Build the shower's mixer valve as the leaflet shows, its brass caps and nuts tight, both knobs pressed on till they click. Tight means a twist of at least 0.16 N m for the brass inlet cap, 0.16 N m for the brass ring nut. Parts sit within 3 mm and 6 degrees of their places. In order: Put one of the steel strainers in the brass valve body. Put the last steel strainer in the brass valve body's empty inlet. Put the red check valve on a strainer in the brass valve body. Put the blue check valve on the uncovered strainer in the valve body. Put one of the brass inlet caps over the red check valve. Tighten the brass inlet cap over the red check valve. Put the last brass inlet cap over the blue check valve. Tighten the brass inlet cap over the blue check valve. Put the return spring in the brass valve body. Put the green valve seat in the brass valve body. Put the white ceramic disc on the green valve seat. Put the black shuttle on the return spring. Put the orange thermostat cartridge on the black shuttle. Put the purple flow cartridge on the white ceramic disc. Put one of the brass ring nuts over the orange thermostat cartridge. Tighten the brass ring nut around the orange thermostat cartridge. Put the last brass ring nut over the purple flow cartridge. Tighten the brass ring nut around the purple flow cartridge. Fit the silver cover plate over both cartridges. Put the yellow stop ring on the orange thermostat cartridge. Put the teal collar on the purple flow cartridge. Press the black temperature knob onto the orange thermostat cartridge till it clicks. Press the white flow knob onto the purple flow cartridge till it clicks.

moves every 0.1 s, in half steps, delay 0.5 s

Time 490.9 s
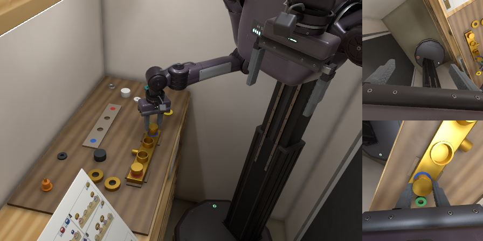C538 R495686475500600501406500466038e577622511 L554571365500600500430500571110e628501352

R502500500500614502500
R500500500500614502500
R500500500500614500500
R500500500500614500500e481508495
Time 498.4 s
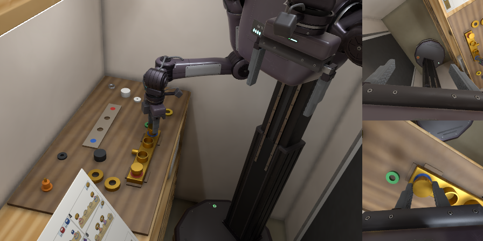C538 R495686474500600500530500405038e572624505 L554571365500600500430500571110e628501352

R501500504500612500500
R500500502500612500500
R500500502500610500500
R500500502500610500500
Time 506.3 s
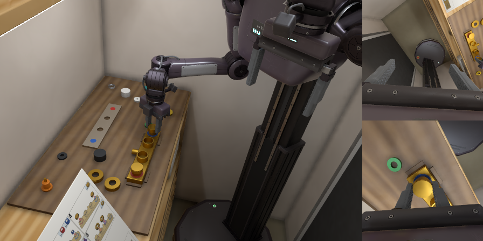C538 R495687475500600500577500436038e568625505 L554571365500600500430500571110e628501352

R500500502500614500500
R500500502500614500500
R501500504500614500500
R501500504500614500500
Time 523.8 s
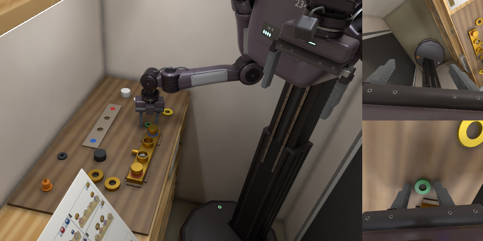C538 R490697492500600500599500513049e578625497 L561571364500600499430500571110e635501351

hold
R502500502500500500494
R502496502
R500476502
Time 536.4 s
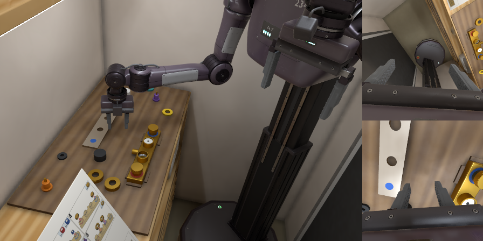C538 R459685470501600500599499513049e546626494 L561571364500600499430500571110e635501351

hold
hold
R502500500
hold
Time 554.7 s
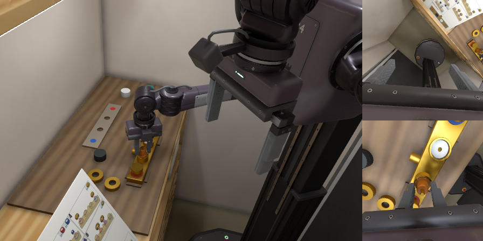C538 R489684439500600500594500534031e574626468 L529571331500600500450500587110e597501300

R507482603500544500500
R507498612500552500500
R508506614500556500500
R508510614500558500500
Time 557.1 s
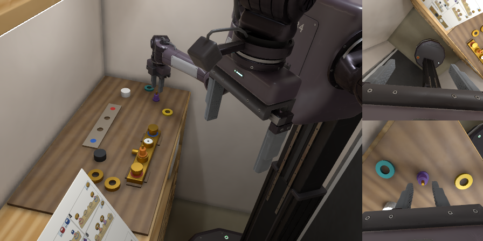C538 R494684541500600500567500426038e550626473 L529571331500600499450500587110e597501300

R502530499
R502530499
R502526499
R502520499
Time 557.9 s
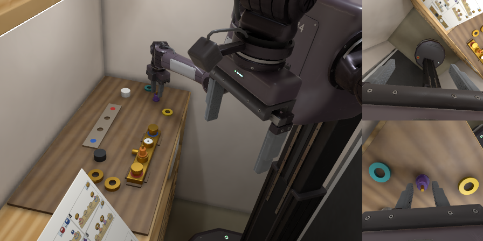C538 R494692541500600500567500426038e547625471 L529571331500600499450500587110e597501300

hold
hold
R502498499500500500494
hold
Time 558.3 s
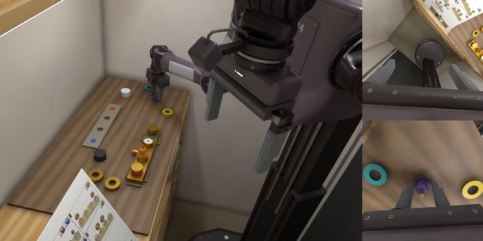C538 R494695541500600500567500426038e546625471 L529571331500600499450501587110e597501300

hold
R502490488500498500500
R502472469500494500500
R502462438500486500500
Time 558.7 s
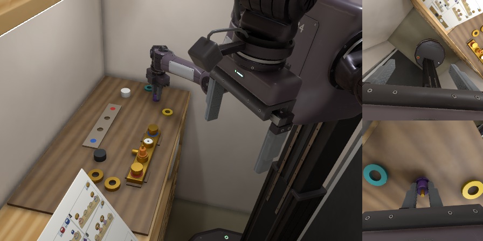C538 R494695541500600500567500426021e546625471 L529571331500600499450500587110e597501300

R501462406500478500500
R500464387500470500500
R499466381498466501500
R499468381498464501500
R498468383500462500500
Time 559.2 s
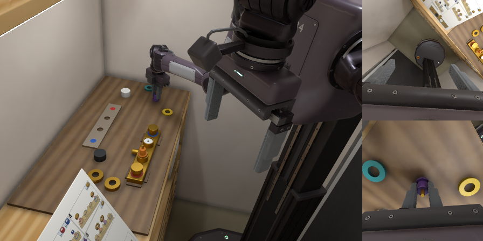C538 R494692538500600500569500427021e549626469 L529571331500600499450501587110e597501300

R498468383499460498500
R498470383497458499500e549490507
R498470383498460501500
R498470383498462501500
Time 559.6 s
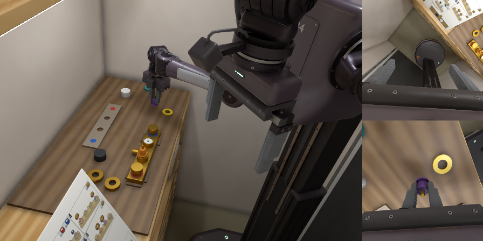C538 R493684515500600501582501443021e564627461 L529571331500600499450501587110e597501300

R498480388500466500500
R497498397500472500500
R497520421498480501500
R498540455498486501500
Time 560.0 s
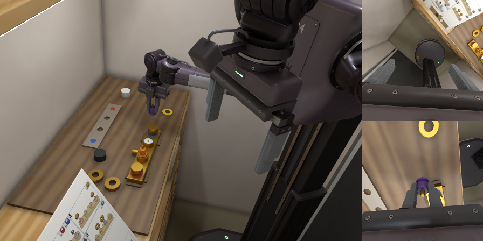C538 R493676486500600500597500474021e580625463 L529571331500600499450501587110e597501300

R500538480500492500500
R500518496
hold
R502500504
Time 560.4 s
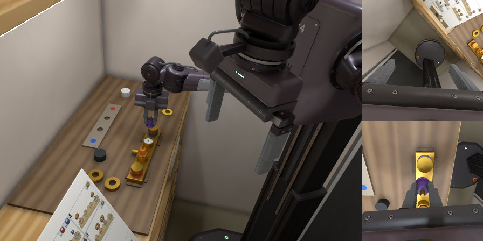C538 R492673464500600501600500496021e581624469 L529571331500600500450500587110e597501300

hold
hold
R502506504
R503512503
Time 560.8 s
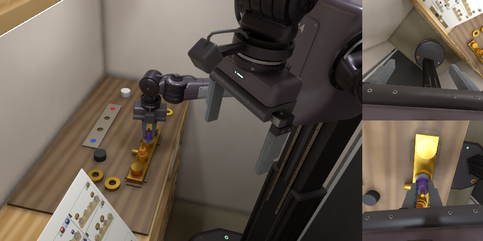C538 R492680457500600500600500502021e581624467 L529571331500600500450500587110e597501300

R503514501
R501512502
R501508502
R501506502
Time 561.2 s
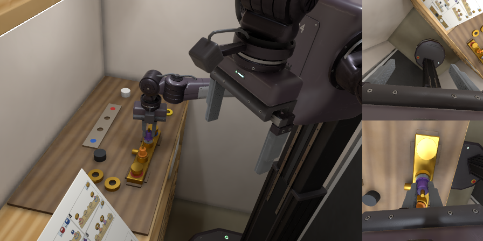C538 R492681458500600500600500502021e581624467 L529571331500600500450500587110e597501300

hold
hold
hold
R503500503500500500510
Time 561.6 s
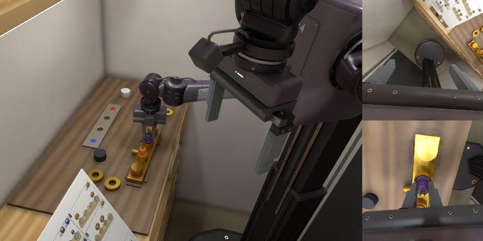C538 R492683457500600500600500502021e581624466 L529571331500600500450500587110e597501300

hold
hold
hold
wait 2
R500484500500498500500
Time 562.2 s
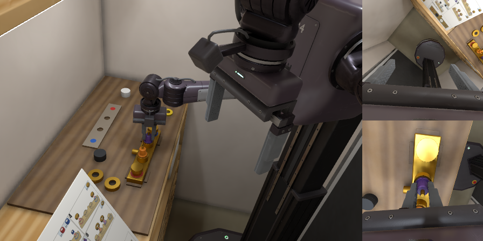C538 R492684458500600500600500502021e581624465 L529571331500600499450500587110e597501300

R500456500
R496438491500488500535
R488432472498472501500
R474448450500458500500
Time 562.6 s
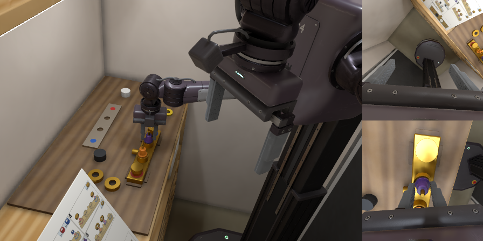C538 R492684458500600500600500502031e581624465 L529571331500600500450500587110e597501300

R461478425499444498500
R453504409498432501500
R450520404499426507500
R450526404498424512500
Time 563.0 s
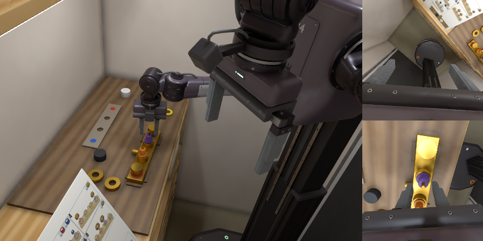C538 R491674456500600500600500510052e579624471 L529571331500600499450500587110e597501300

R450528404496424515500
R453538409497428512500
R458554418502434504500
R471564438505448496500
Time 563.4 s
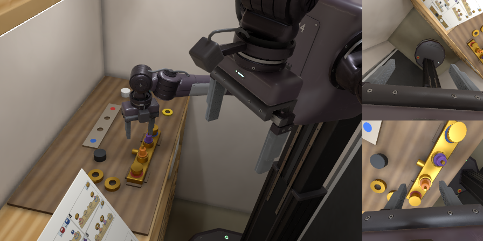C538 R482671439499600500585501553066e566627467 L529571331500600499450500587110e597501300

R487562469506466489500
R498544490506482489500
R503518501
R503502503499500498500
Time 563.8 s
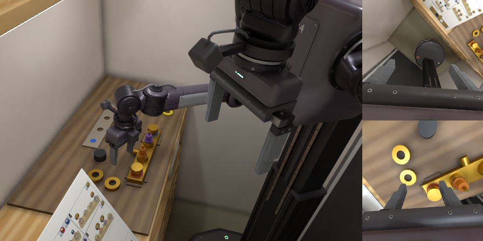C538 R472677420492600497549507587066e558627461 L529571331500600499450500587110e597501300

hold
hold
R502512504
R500522504
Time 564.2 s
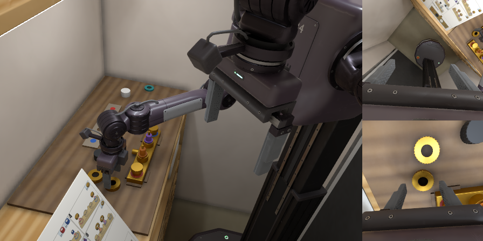C538 R468690411500600501522499598066e547626455 L529571331500600500450500587110e598501300

R500524504
R502522504
R502518504
R501512502500500500472
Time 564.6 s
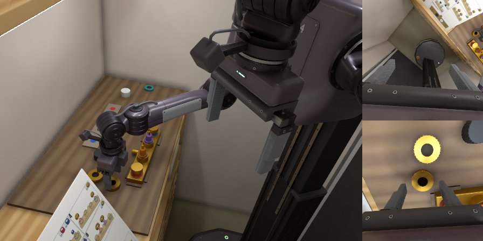C538 R468690411500600500522500598066e547626455 L529571331500600500450500587110e598501300

R501504502
hold
hold
hold
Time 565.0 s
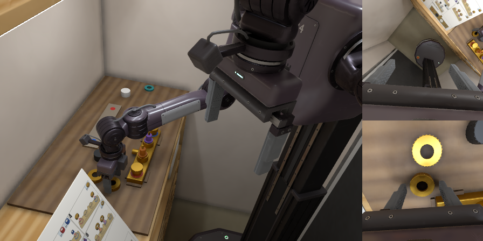C538 R468696412500600500522500597066e547626454 L529571331500600500450500587110e598501300

hold
hold
hold
Re502500488
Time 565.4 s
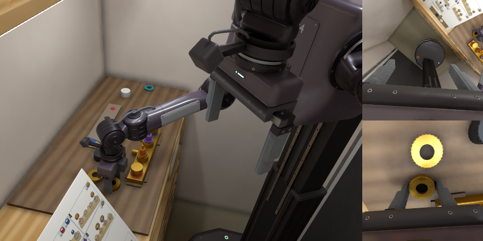C538 R468697412500600500522500597049e546625454 L529571331500600500450500587110e598501300

hold
Re503498481
Re501496476
Re499496477
Re497494477
R501494502499496503500e498496481
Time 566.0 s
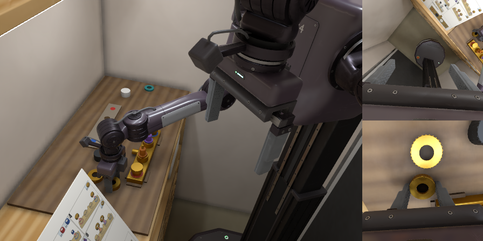C538 R468697412500600500522500597049e547626453 L529571331500600500450500587110e598501300

R501470502497480508500e510502502
R501446502495460513500
R501428508495434519500
R506418513498414525500
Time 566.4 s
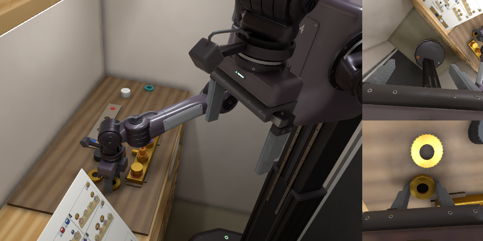C538 R468697412500600500522500597049e547625450 L529571331500600500450500587110e598501300

R512420519503404523500
R519432524510400518500
R525446537515400515500
R533462547518400512500
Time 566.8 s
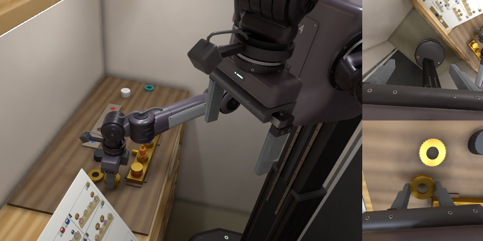C538 R468687412491600496491503600049e553626453 L529571331500600500450500587110e598501300

R543480555521400508500
R549494559521402504500
R554506564522408486500
R556512565522418471500
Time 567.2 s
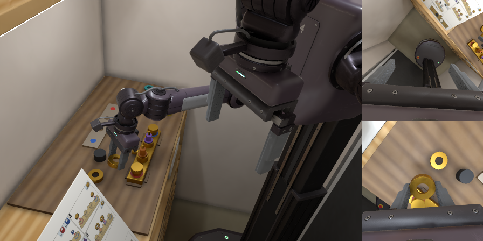C538 R471672418481598491425492566049e562627463 L529571331500600500450500587110e597501300

R546516552514438477500
R531516537506460489500
R518510521503480497500
hold
